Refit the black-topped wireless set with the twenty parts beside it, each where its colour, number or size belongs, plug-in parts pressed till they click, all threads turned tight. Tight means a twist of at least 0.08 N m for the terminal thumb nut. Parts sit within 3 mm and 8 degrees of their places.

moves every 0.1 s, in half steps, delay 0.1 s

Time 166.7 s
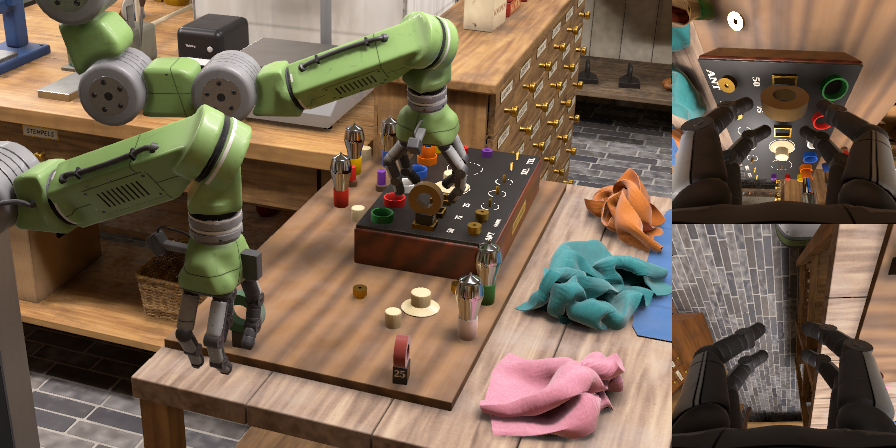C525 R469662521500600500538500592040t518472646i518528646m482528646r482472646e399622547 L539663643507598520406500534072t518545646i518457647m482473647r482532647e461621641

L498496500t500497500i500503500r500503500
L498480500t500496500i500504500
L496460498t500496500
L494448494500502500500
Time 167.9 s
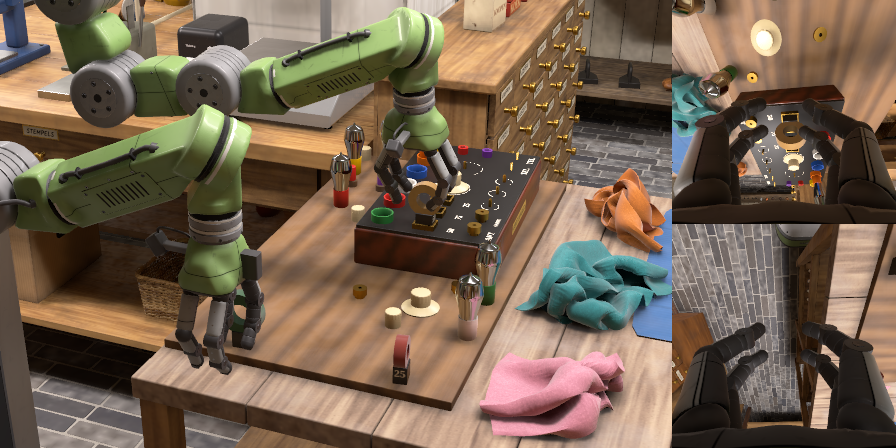C525 R469662521500600500538500592040t518472646i518528646m482528646r482472646e399622547 L532661617508599514413500548039t518528647i518472646m482473647r482527647e456620631

L470574402494518502500t500493498i500511497m500511497r500489497
L477570420496514502500t500502501i500497501m500496501r500505501
L481566441496510502500i500497501
L488552465496506500500
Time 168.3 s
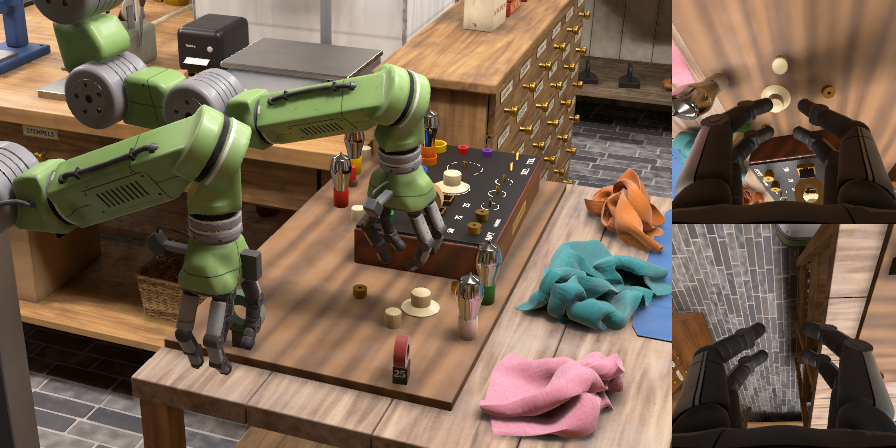C525 R469662521500600500538500592040t518472646i518528646m482528646r482472646e399622547 L527674600507599512418499557026t518522645i518480645m482481645r482519645e454625626

L493540486498504500500
L496520498
hold
hold
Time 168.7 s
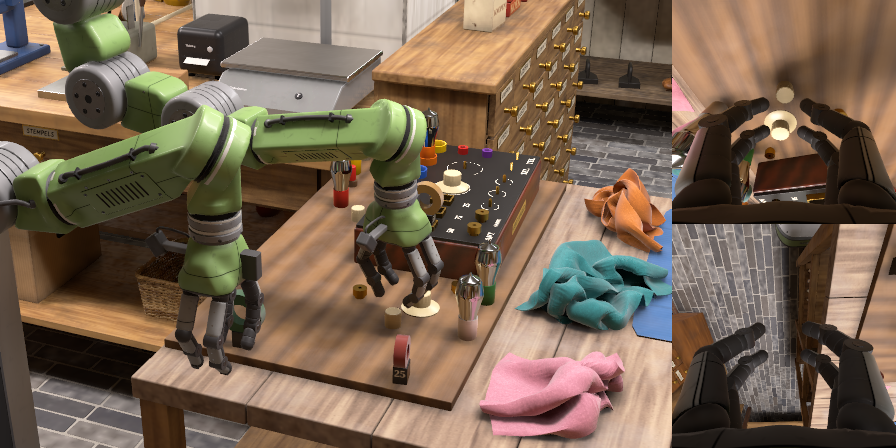C525 R469662521500600500538500592040t518472646i518528646m482528646r482472646e399622547 L526683595507599510420500560033t518525647i518476646m482475646r482525646e453628625

hold
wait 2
L498500504
hold
L498498502
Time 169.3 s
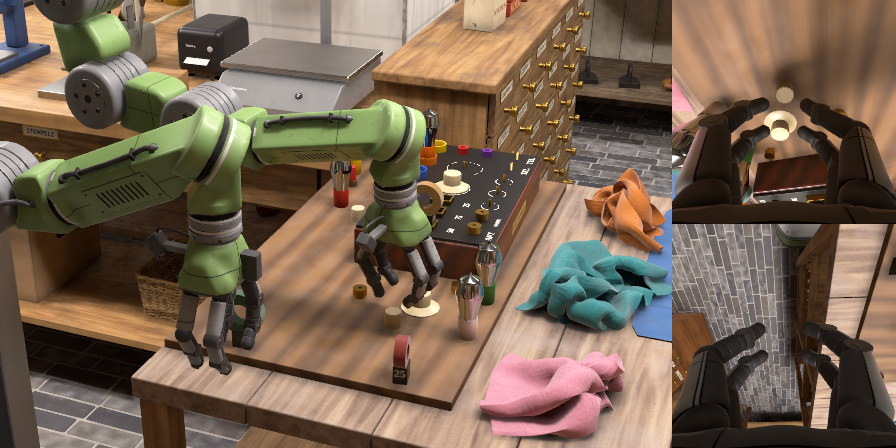C525 R469663521500600500538500592040t518472646i518528646m482528646r482472646e399622547 L526683596507599510420500560033t518525647i518476646m482475646r482525646e453628625

Le502514500
Le502516500
hold
hold
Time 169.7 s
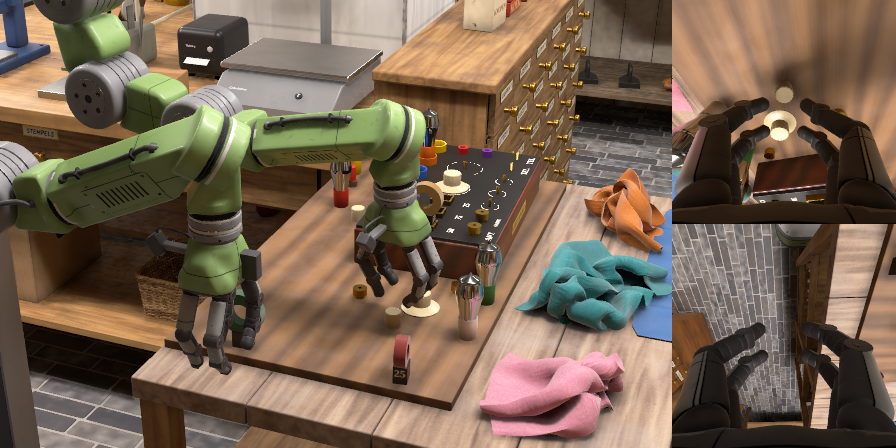C525 R469662521500600500538500592040t518472646i518528646m482528646r482472646e399622547 L526683595507599510420500560033t518525647i518476646m482475646r482525646e453630625

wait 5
L498506502
L498514500
L498522500
L498524500
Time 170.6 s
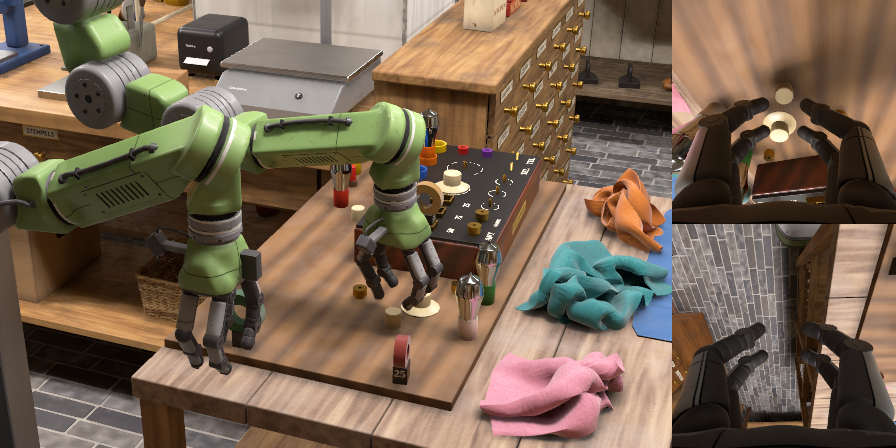C525 R469662521500600500538500592040t518472646i518528646m482528646r482472646e399622547 L526685596507599510420500560033t518525647i518476646m482475646r482525646e453630625

L498526502
L498522502
L498516500
L498510500t500497500i500502500m500502500r500498500
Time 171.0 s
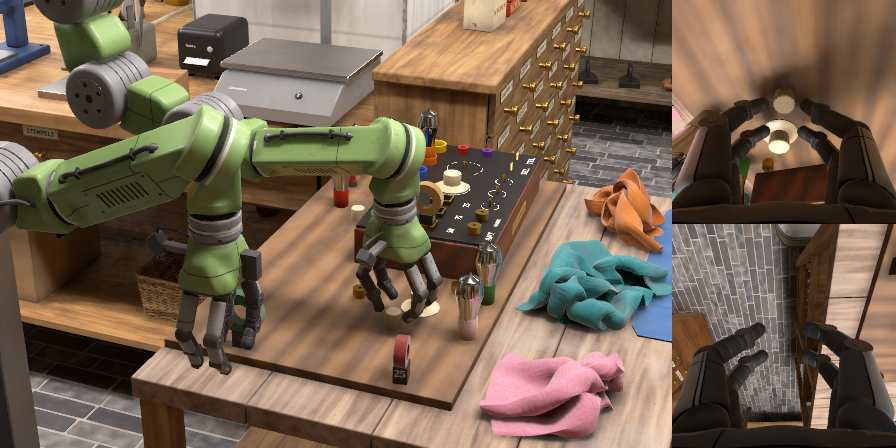C525 R469662521500600500538500592040t518472646i518528646m482528646r482472646e399622547 L526690595507599510420500560033t518525647i518476646m482475646r482525646e453632625

L498504500t500495500i500504500m500504500r500495500
Li500504500
Lt500495500i500504500m500504500r500495500
Lt500495500i500504500m500504500r500495500
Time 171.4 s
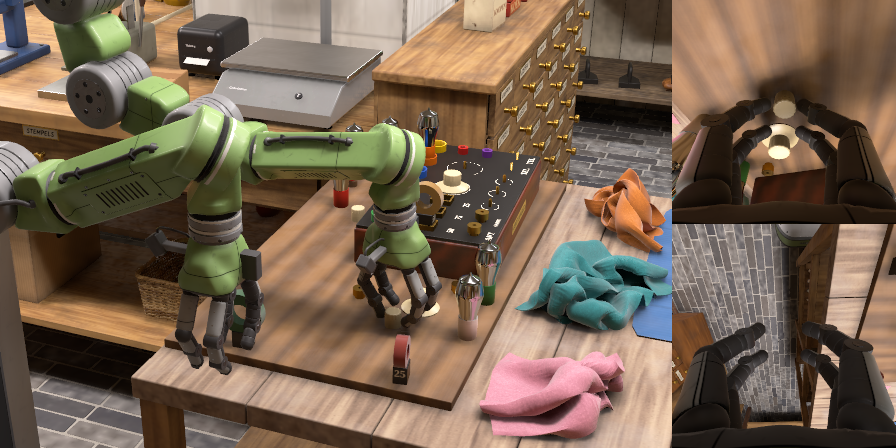C525 R469662521500600500538500592040t518472646i518528646m482528646r482472646e399622547 L526691595507599510420500560025t518520646i518479646m482479646r482521646e453633625

Lt500495500i500504500m500504500r500495500
Lt500498500i500505500m500504500r500495500
Lt500501500i500499500m500504500r500495500
Lm500504500r500495500
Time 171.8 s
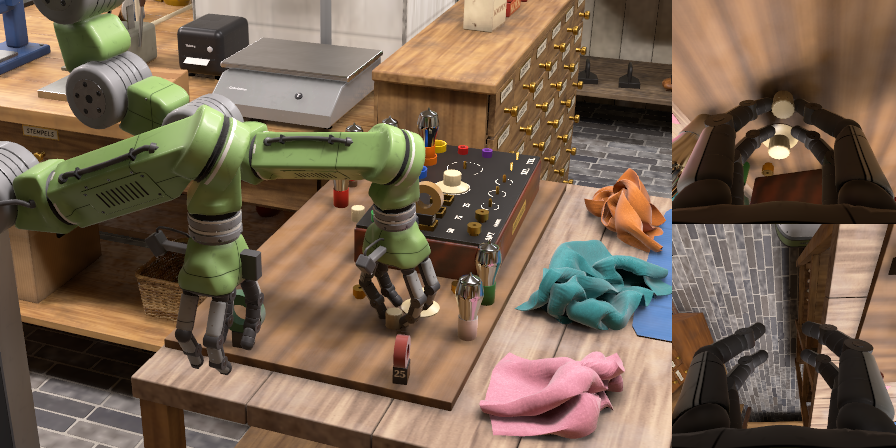C525 R469662521500600500538500592040t518472646i518528646m482528646r482472646e399622547 L526691595507599510420500560020t518517647i518481647m482483646r482515646e453633625

Lm500504500r500495500
Lm500504500r500495500
Lm500504500r500495500
Li500501500m500504500r500495500
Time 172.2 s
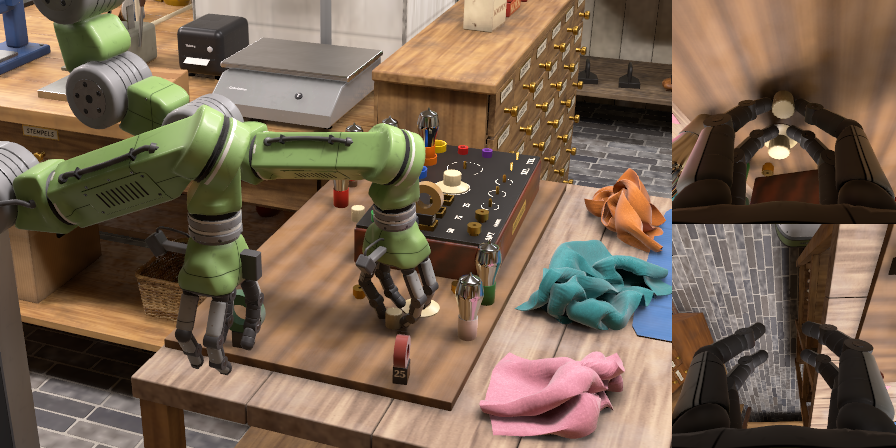C525 R469662521500600500538500592040t518472646i518528646m482528646r482472646e399622547 L526691595507599510420500560023t518518647i518480647m482488646r482510647e453633625

Lm500504500r500495500
Lm500504500
Lm500504500
Lm500505500
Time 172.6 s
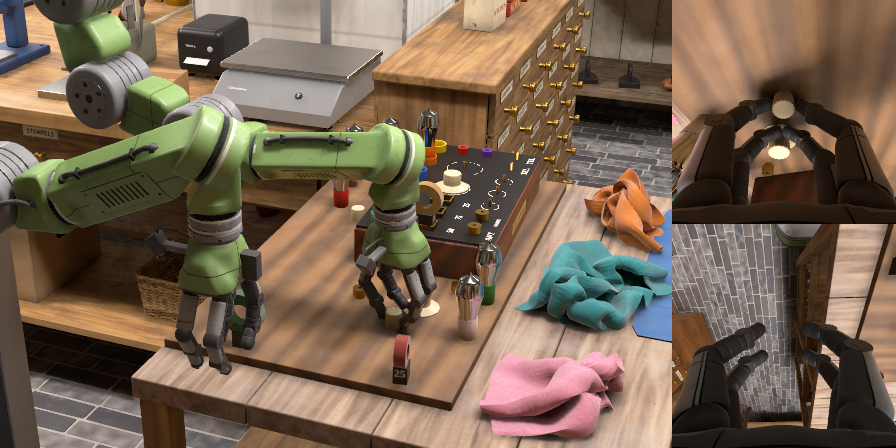C525 R469662521500600500538500592040t518472646i518528646m482528646r482472646e399622547 L526691595507599510420500560022t518518647i518480647m482491647r482506647e453633625

Lt500484494i500522491m500521489r500478488
Lt500469483i500542475m500538471r500460469
Lt500461474i500551460m500548454r500451451
L498496502i500550461r500452452
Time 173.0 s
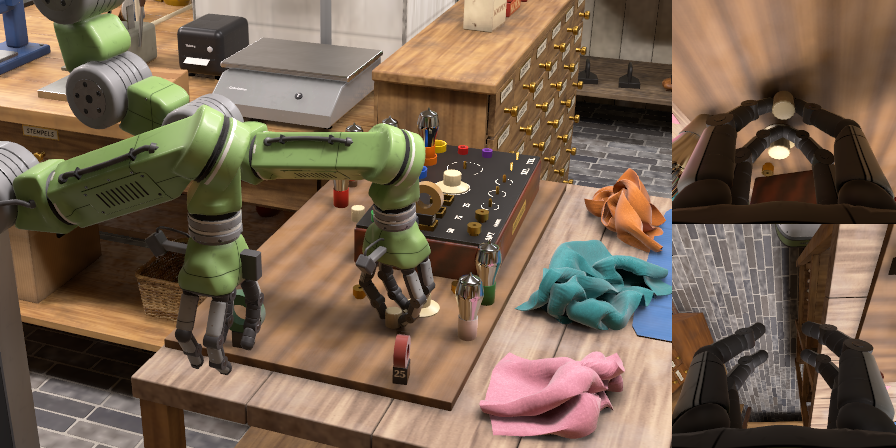C525 R469662521500600500538500592040t518472646i518528646m482528646r482472646e399622547 L526691595507599510420500560015t518514645i518483646m482495645r482504646e453633625

L498478502m500546456r500452453
L500456504t500464476m500546457r500452454
L504426508t500465477i500551461
L509404519500502500500
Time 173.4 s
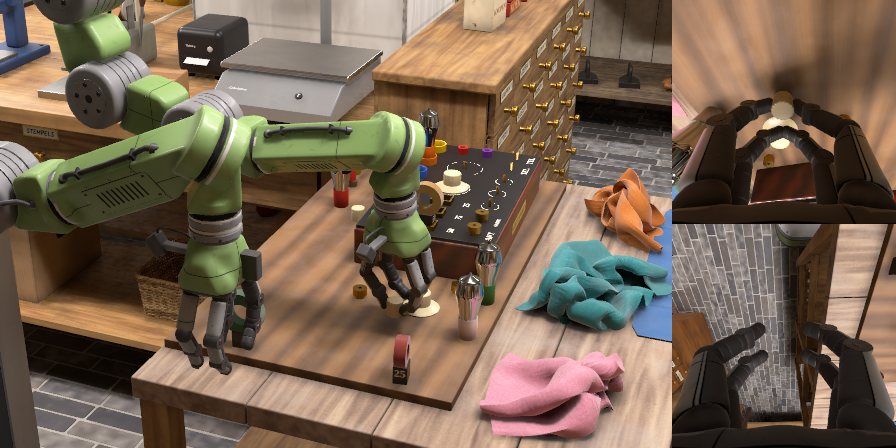C525 R469663521500600500538500592040t518472646i518528646m482528646r482472646e399622547 L526683596507599510420500560015t519514645i518483645m482495645r482503646e453630625

L522392535500504500500e523456509
L533396556500506500500
L548408577500508500500
L559426592500510502500
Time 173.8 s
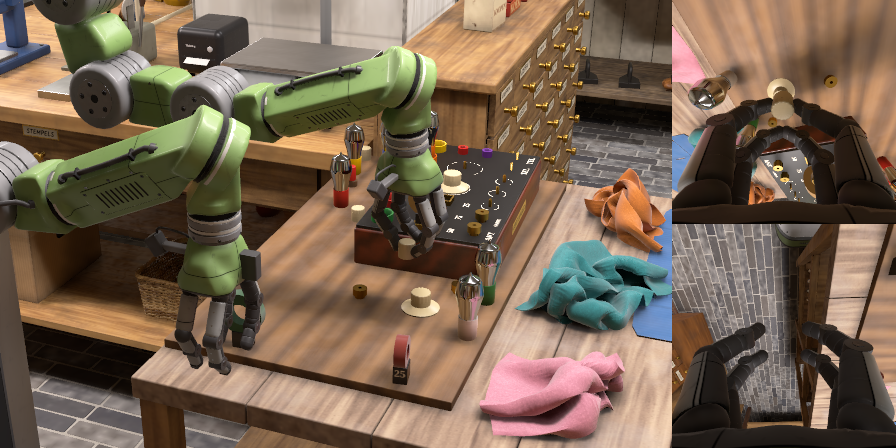C525 R469662521500600500538500592040t518472646i518528646m482528646r482472646e399622547 L533662606508599509422501563015t519514645i518483645m482495645r482503646e458620628

L566446602500512502500
L570462608500512500500
L572476612500512498500
L572486612502512498500
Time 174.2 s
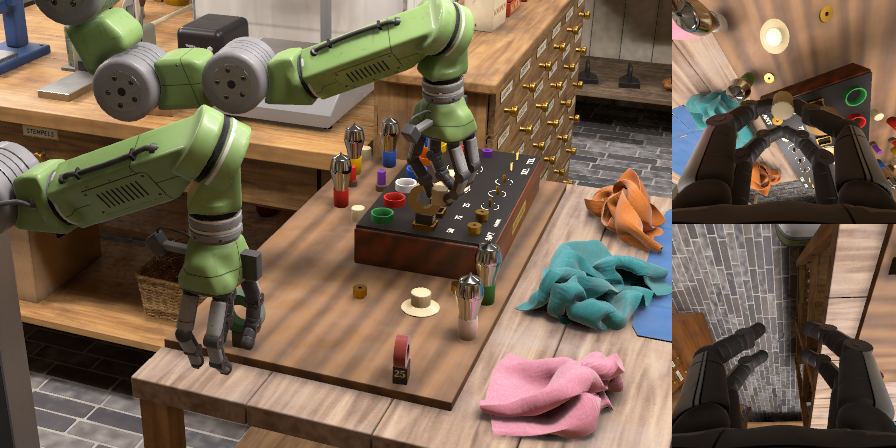C525 R469663521500600500538500592040t518472646i518528646m482528646r482472646e399622547 L548654628508599508428500569015t519514645i518483645m482495645r482503646e470613637

L574496613502514498500
L572506612500514498500
L566520604500512498500
L557532589500510496500
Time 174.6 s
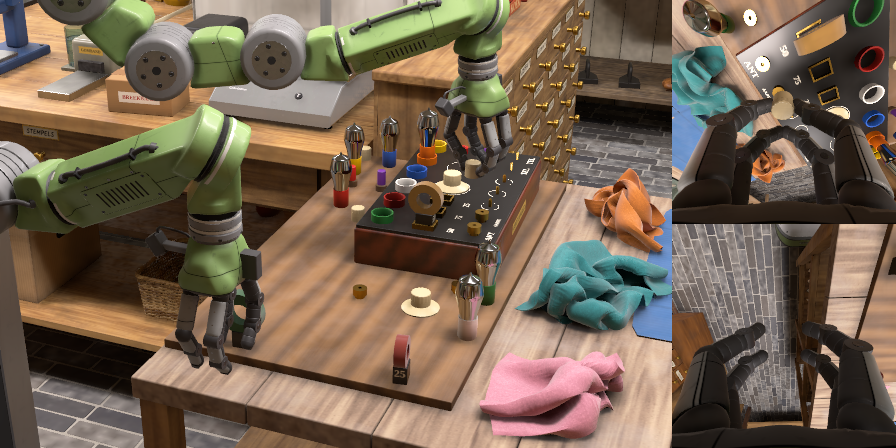C525 R469662521500600500538500592040t518472646i518528646m482528646r482472646e399622547 L563655651508599507435500576015t519514645i518483645m482495645r482503646e481607648

L542546567502508496500
L528556542
L513552519
L504542504500502496500
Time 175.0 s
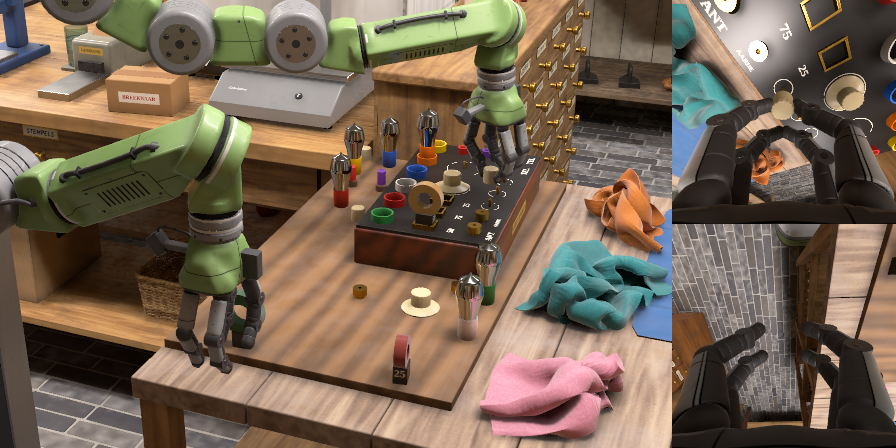C525 R469662522500600500538500592040t518472646i518528646m482528646r482472646e399622547 L570666662509599507437500578015t519514645i518483645m482495645r482503646e487604653

L498524498
hold
L496498498
hold
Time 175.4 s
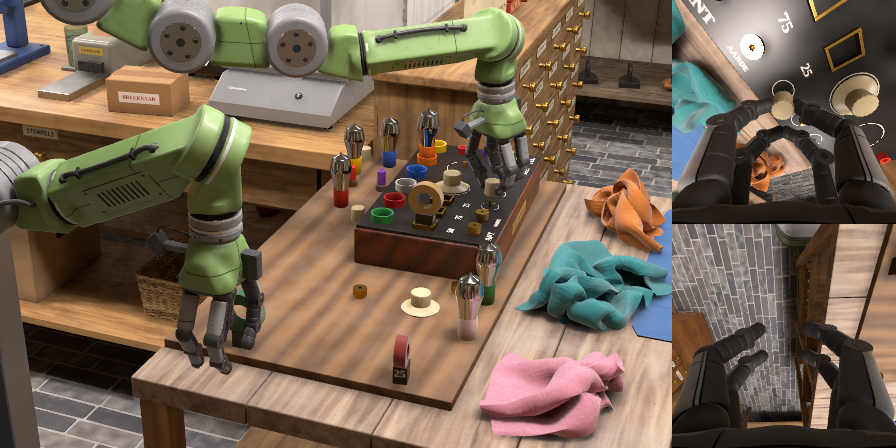C525 R469662522500600500538500592040t518472646i518528646m482528646r482472646e399622547 L570669662510599507438501579015t519514645i518483645m482495645r482503646e486606653

hold
hold
L494498496
L492496496
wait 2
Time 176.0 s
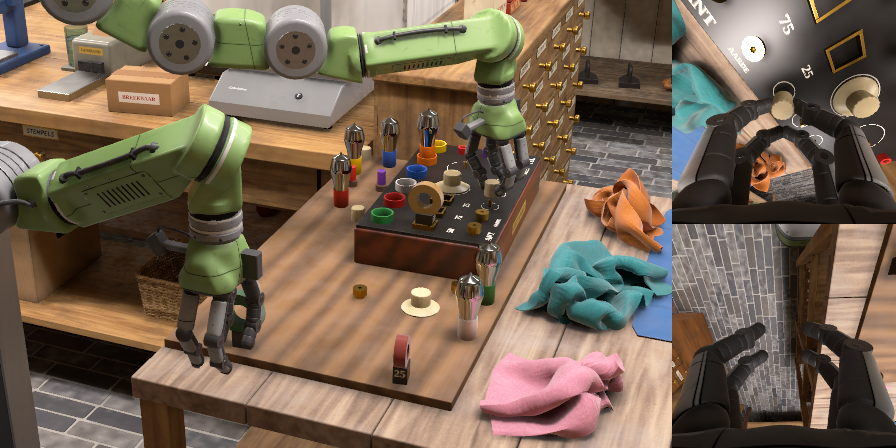C525 R469662522500600500538500592040t518472646i518528646m482528646r482472646e399622547 L570669661510599507438501579015t519514645i518483645m482495645r482503646e486607653

hold
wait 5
L496500500
L496504500
L494508500
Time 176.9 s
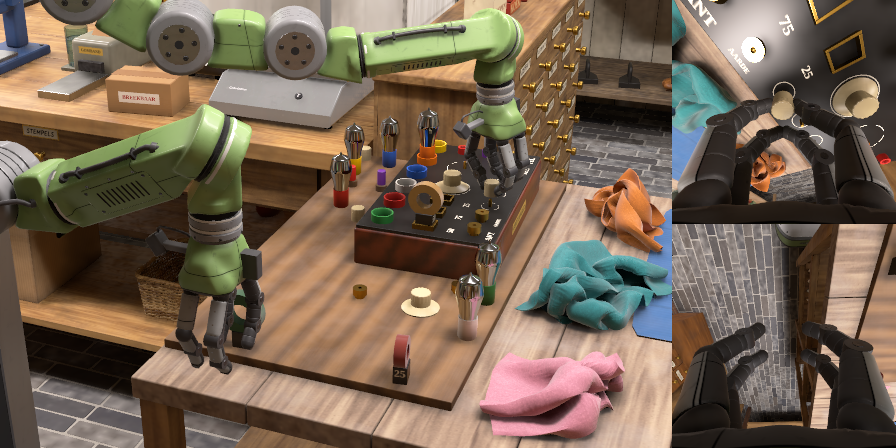C525 R469662522500600500538500592040t518472646i518528646m482528646r482472646e399622547 L570669661510599507438501579015t519514645i518483645m482495645r482503646e486607653

L494510500
L496510500
L496506500
L496504500
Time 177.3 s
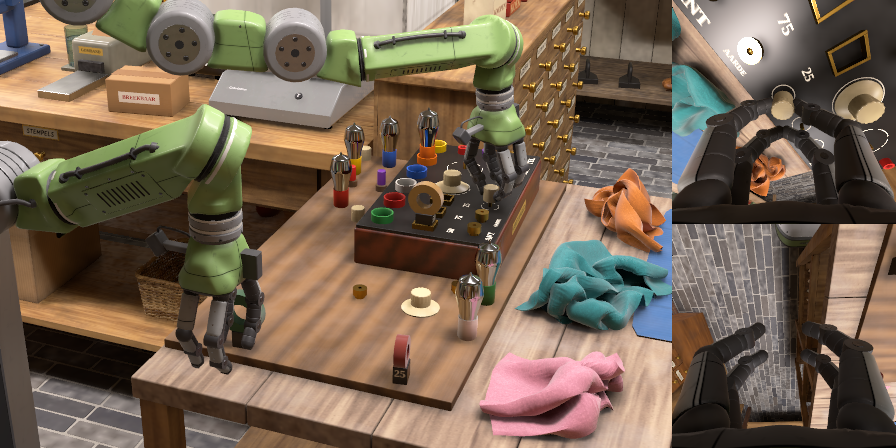C525 R469662522500600500538500592040t518472646i518528646m482528646r482472646e399622547 L570672661510599507438501579015t519514645i518483645m482495645r482503646e486608653

L494506500
L496506498
L496510498
L496516498
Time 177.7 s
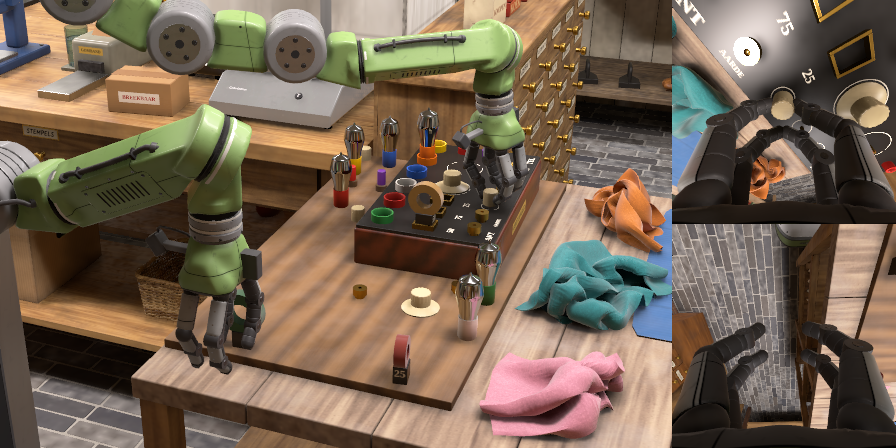C525 R469662522500600500538500592040t518472646i518528646m482528646r482472646e399622547 L570674661510599507438501579015t519514645i518483645m482495645r482503646e486608653

L494524500
L494530500
L494538500
hold
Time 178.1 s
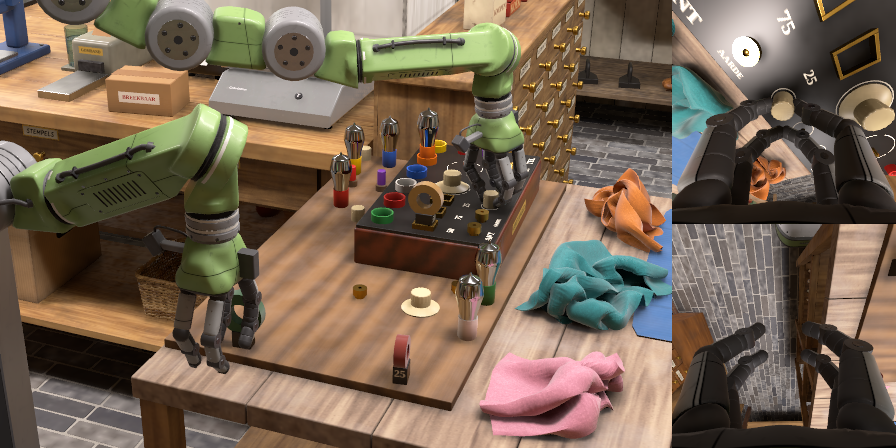C525 R468662521500600500538500592040t518472646i518528646m482528646r482472646e400622547 L570675661511599507438502579015t518513644i518483645m482495645r482503646e487607653

hold
L496520500
L496508500t500464477i500550463
L496498500
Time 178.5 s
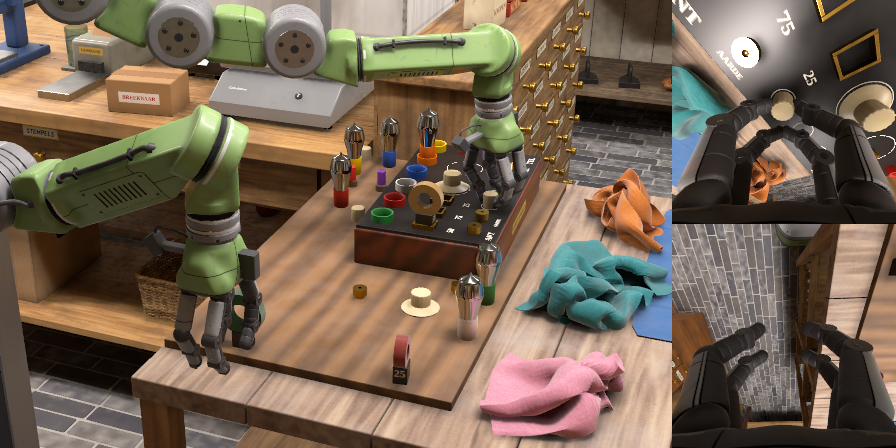C525 R469663521500600500538500592040t518472646i518528646m482528646r482472646e400622547 L570675661510599507438501579015t518514645i518483645m482495645r482503646e487607653

L496492500
L494490500
hold
hold
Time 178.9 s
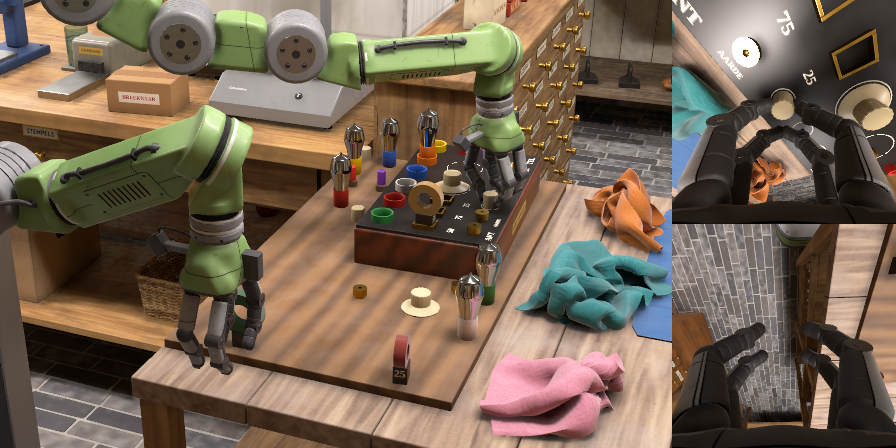C525 R469663522500600500538500592040t518472646i518528646m482528646r482472646e399622547 L570675661510599507438501579015t519514645i518483645m482495645r482503646e486609653

L496492498t500472484i500542474m500538470r500460468
Lt500490496i500516494m500515493r500484492
Lt500501500i500500501m500500501r500500501
Li500499500m500499500r500501500
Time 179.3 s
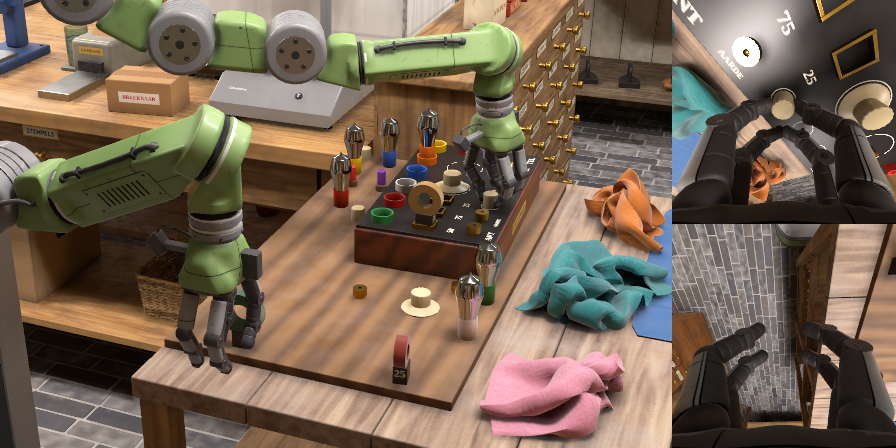C525 R469662522500600500538500592040t518472646i518528646m482528646r482472646e399622547 L570674661510599507438501579018t519516646i518482646m482493646r482505647e486609653

Lt500501499i500499499m500499499r500501499
Lt500501499i500498499m500499499r500501499
L494496500t500505499i500495499m500494499r500506499
Lt500510500i500491500m500485500r500515500
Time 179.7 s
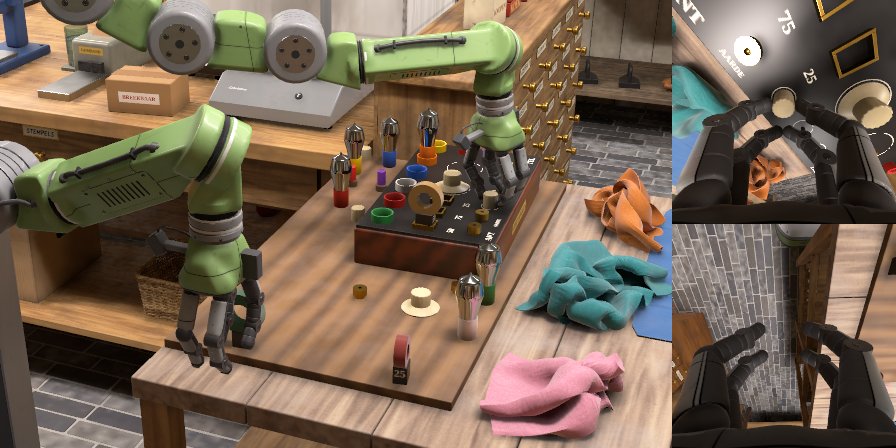C525 R469662522500600500538500592040t518472646i518528646m482528646r482472646e399622547 L570674661510599507438501579024t519519645i518479646m482491646r482507646e486608653

Lt500509501r500516500
Lt500504502i500497501
L496496498t500499502i500501501m500495501
L496480498t500497501i500504501
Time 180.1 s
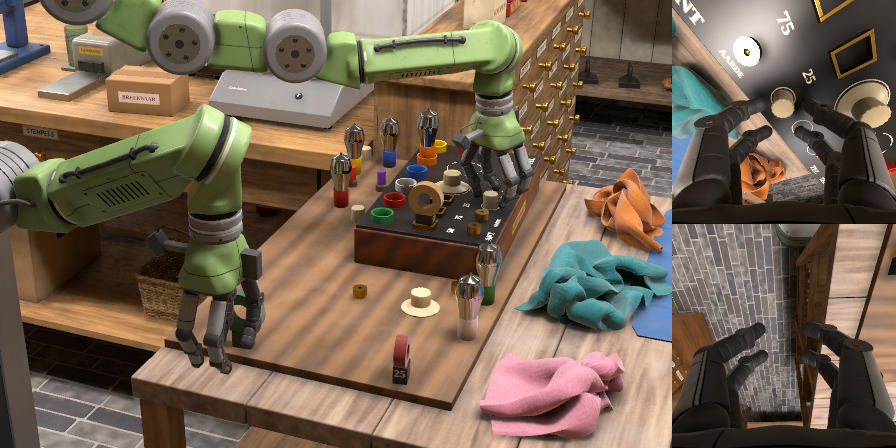C525 R469662522500600500538500592040t518472646i518528646m482528646r482472646e399622547 L570674661510599507438501579038t519527647i518473646m482477646r482522646e486608653

L492462496500502500500e500496498
L485454479500514500500i500502500r500501500e494508492
L477458457500528502500t500498500m500501500e487518481
L464464426498548504500i500501500r500500501
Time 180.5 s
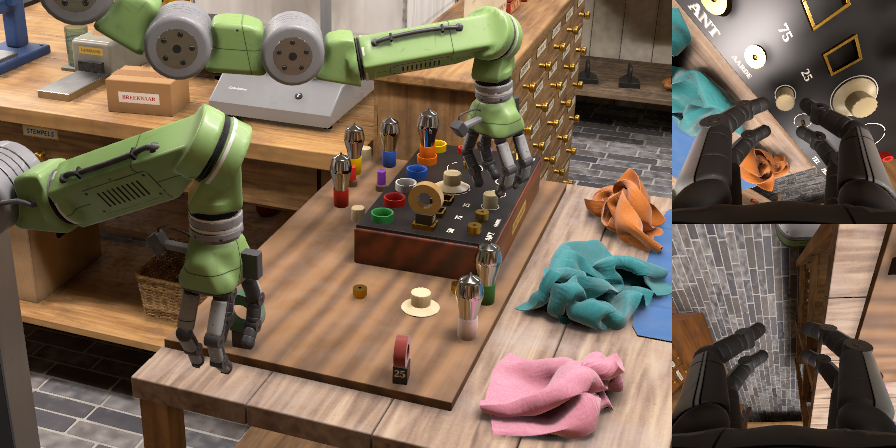C525 R469662522500600500538500592040t518472646i518528646m482528646r482472646e399622547 L568666657510599506446501584032t519524647i518476647m482476647r482524646e484610651

L454470399498566504500
L445478381500580504500r500499500
L441486372500586506500
L440494368500588506500
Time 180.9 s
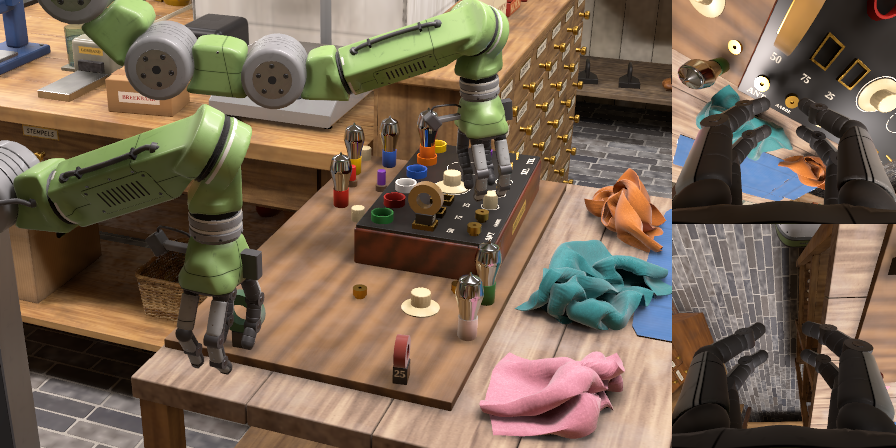C525 R469662521500600500538500592040t518472646i518528646m482528646r482472646e399622547 L558661634510600500496500600030t519523647i518477647m482477647r482523647e477617642

L442496368502588506500
L442500368502588506500
L442500368502588506500
L440504366502590506500
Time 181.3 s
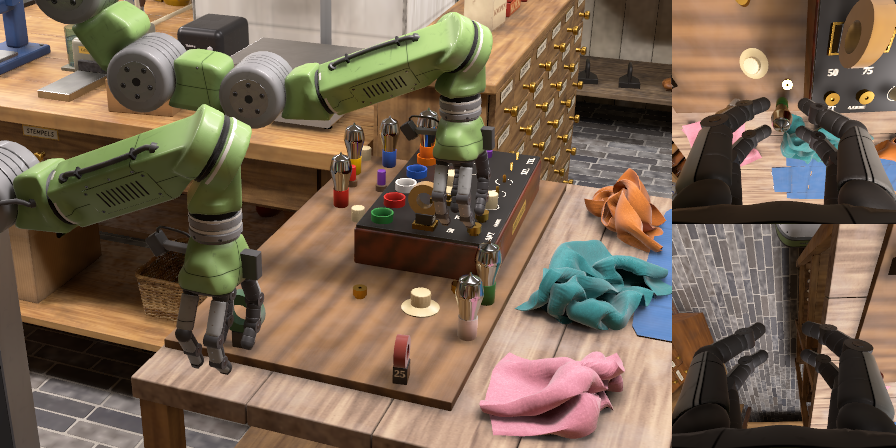C525 R469662521500600500538500592040t518472646i518528646m482528646r482472646e399622547 L547661607505600497555500583030t519523647i518477647m482477647r482523646e472620630

L442504368502588504500
L441508370502588504500
L441510370504586502500
L443516374504584500500
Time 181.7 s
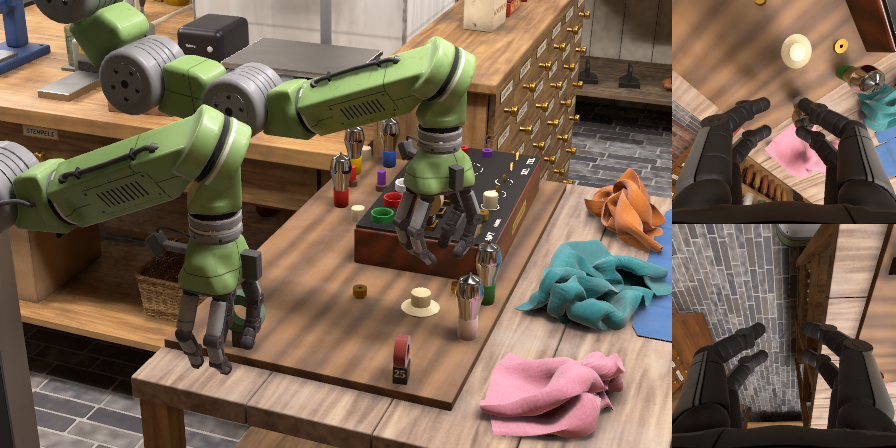C525 R469662521500600500538500592040t518472646i518528646m482528646r482472646e399622547 L535663580501600498594500534030t519523647i518477647m482477647r482523646e468619616

L447520383502580500500
L454526401502568500500
L464530424500552500500
L477534455500532500500
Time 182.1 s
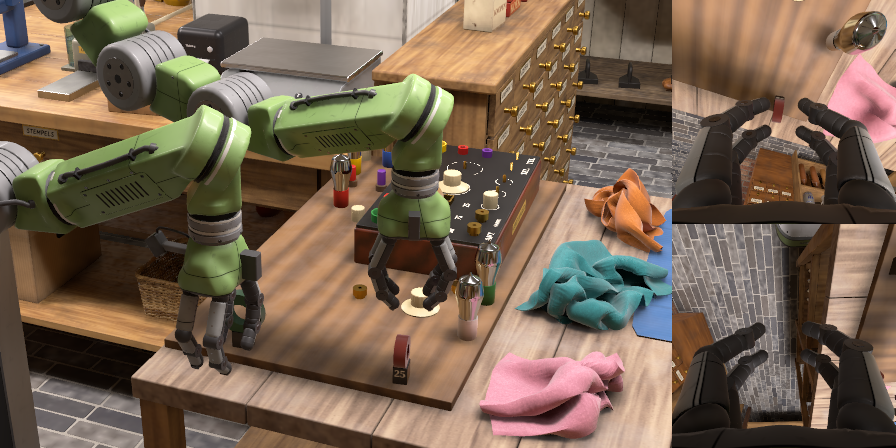C525 R469663521500600500538500592040t518472646i518528646m482528646r482472646e399622547 L526669558500600501599500485030t519523647i518477647m482477647r482523646e465619605

L489532481500516500500
L494520496
hold
Le500510502
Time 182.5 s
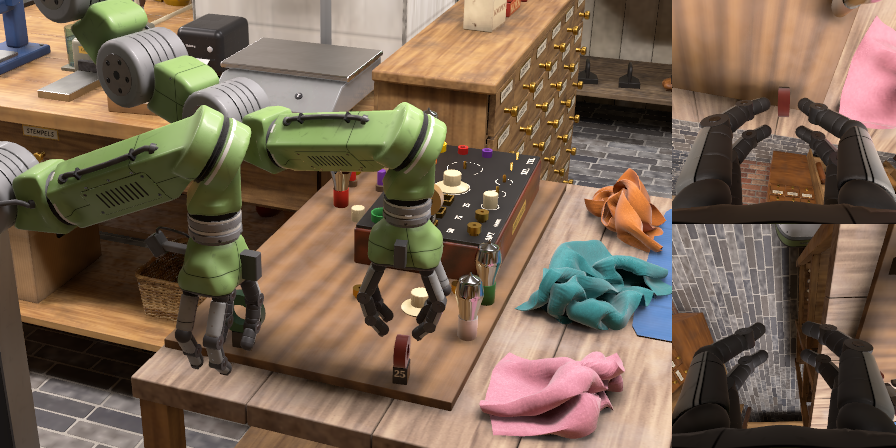C525 R469663521500600500538500592040t518472646i518528646m482528646r482472646e399622547 L524673555499600501598501478030t519523647i518477647m482477647r482523646e464620603

hold
hold
hold
hold
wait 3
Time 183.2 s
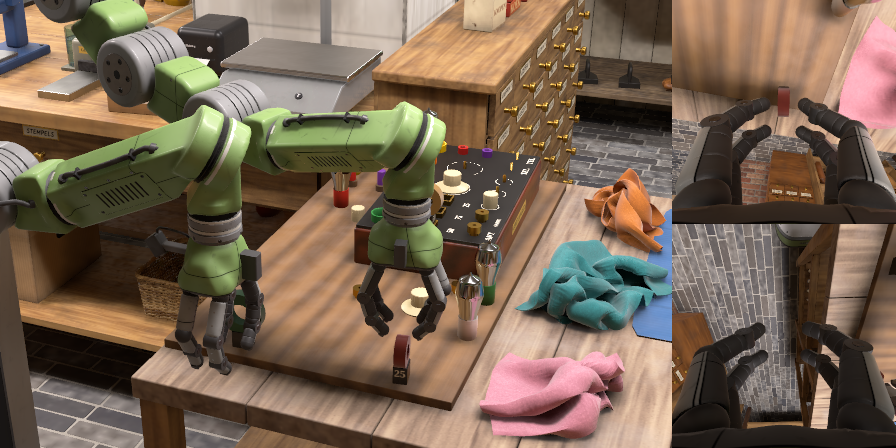C525 R469663521500600500538500592040t518472646i518528646m482528646r482472646e399622547 L524673555500600501598501479030t519523647i518477647m482477647r482523646e464620603

L498508506
L498518508
L498530508498500498500
L498536506
L498538504
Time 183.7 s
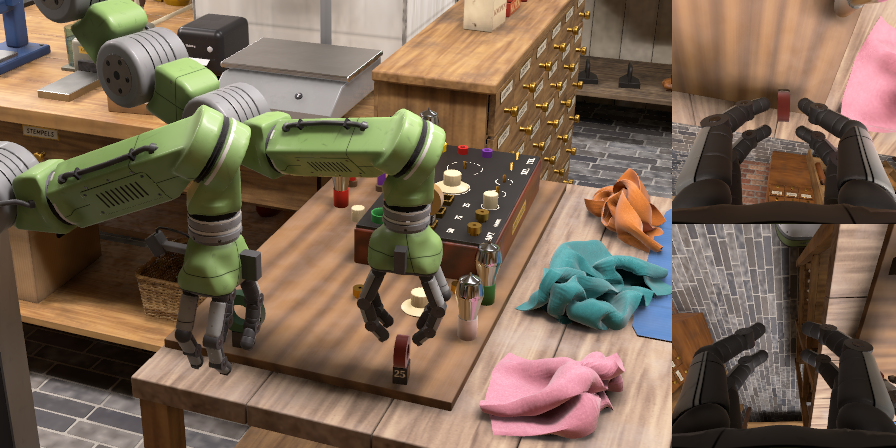C525 R469663521500600500538500592040t518472646i518528646m482528646r482472646e399622547 L524678556500600500598500479030t519523647i518477647m482477647r482523646e463624604

L498528502500500500500
L498520502
L496514502t500496500i500503500m500503500r500498500
Lt500494500i500506500m500505500r500495500
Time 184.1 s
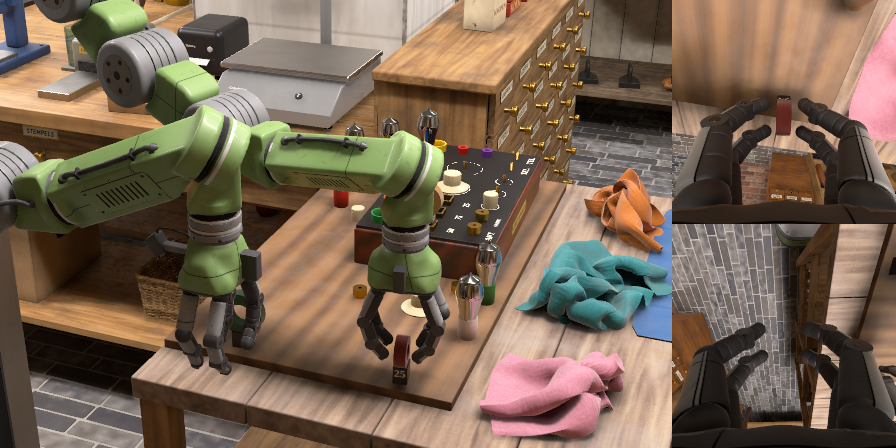C525 R469663521500600500538500592040t518472646i518528646m482528646r482472646e399622547 L524684556500600500598500479030t519523647i518477647m482477647r482523646e463624604

Lt500494500m500505500
L498498502t500494500i500506500m500505500r500495500
Lt500494500i500506500m500505500r500495500
Lt500494500i500506500m500505500r500495500
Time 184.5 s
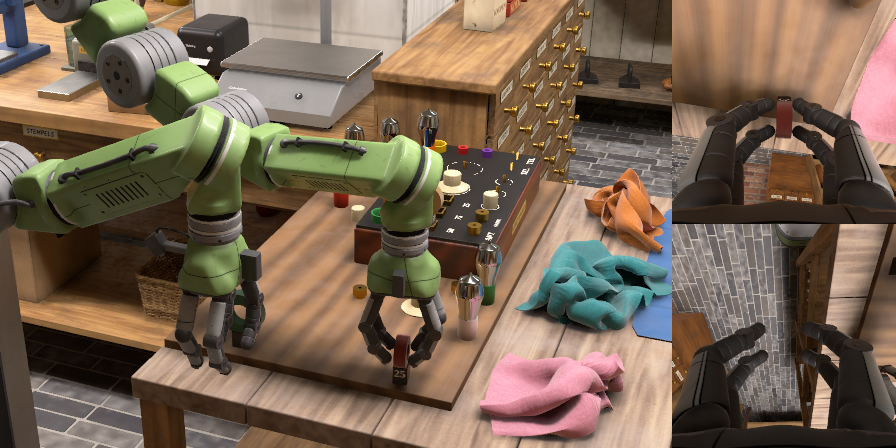C525 R469662521500600500538500592040t518472646i518528646m482528646r482472646e399622547 L524685556500600500598500478016t519515647i518483647m482483647r482517646e463625604

Lt500499500i500501500m500505500r500495500
Lm500501500r500498500
Lt500483491i500524488m500522489r500479490
Lt500468481i500543472m500540473r500461474
L498494504t500460471i500552456m500550457r500450458
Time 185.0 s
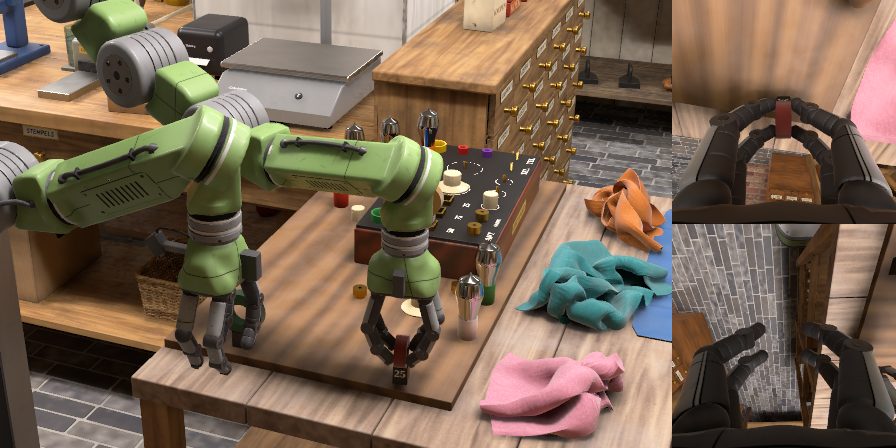C525 R469663521500600500538500592040t518472646i518528646m482528646r482472646e399622547 L524685556500600500598500478010t519512646i518486646m482487646r482513646e463625604

L500478504i500551457m500549459r500452460
L500456508500498500500t499462473
L503432524500492500500r500453461
L505414544500484500500
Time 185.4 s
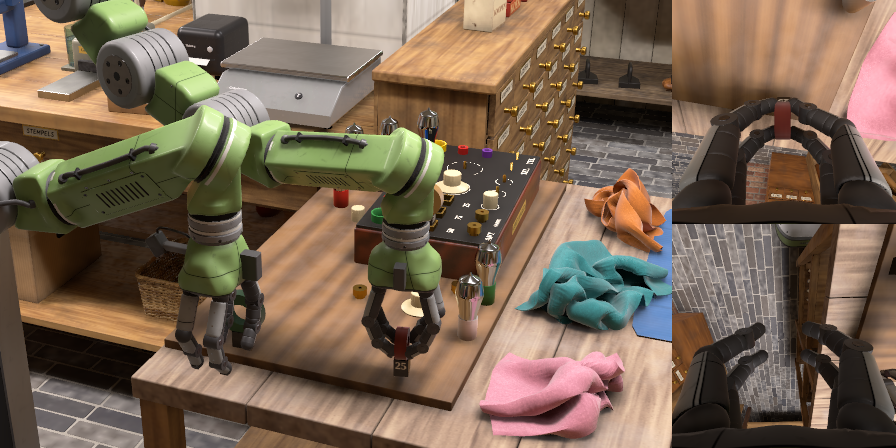C525 R469663521500600500538500592040t518472646i518528646m482528646r482472646e399622547 L525679557500600500598500479009t519511646i518486646m482487645r482512645e464624605

L512410573500472500500e512492533
L518414599500462502500e513486545
L523426616500456502500
L525434624500454502500
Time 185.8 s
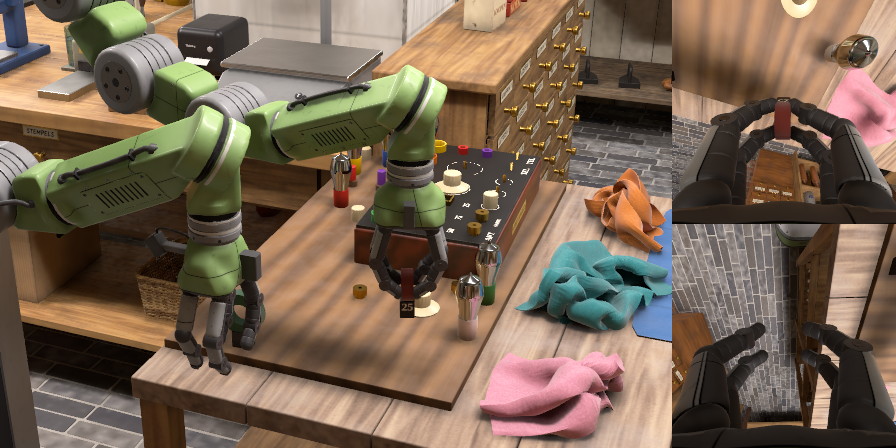C525 R469662521500600500538500592040t518472646i518528646m482528646r482472646e399621547 L528661573501600499600499501009t518511646i518486646m482487645r482512645e465621614

L525448628502452502500
L526450630502450500500
L524458630502450502500
L524460632500450502500
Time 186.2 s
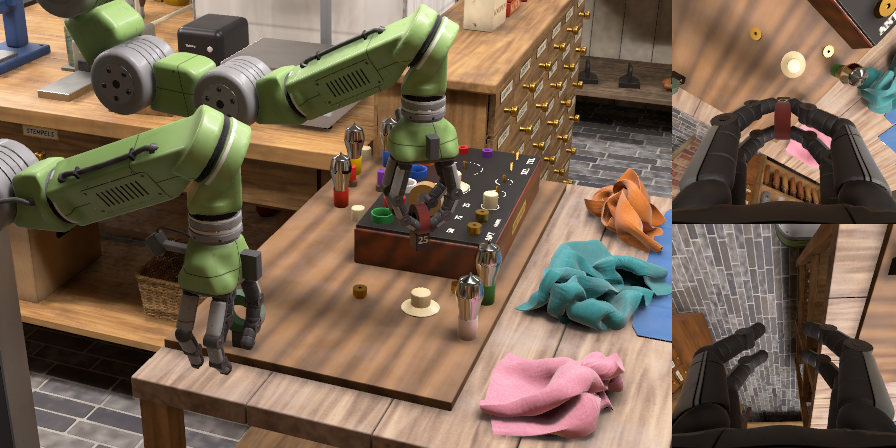C525 R469663521500600500538500592040t518472646i518528646m482528646r482472646e399621547 L533652595501600500595499530009t518511646i518486646m482487645r482512645e466617624

L526464632500450500500
L526470632502450500500
L524478632502450500500
L524484634500448500500
